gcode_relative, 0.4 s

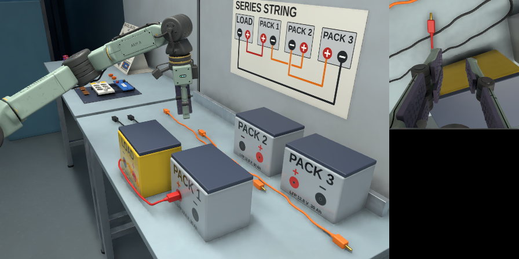R 806 -109 196, 7 -2 -100, -25 -97 1, 30. Base. Camera 469 -1013 577, 34 84 -42, 93 -38 0

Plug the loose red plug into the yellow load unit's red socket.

G91 G1 X29.7 Y42.5 Z-64.0 A0.1 B0.1 C-3.8 S30.3
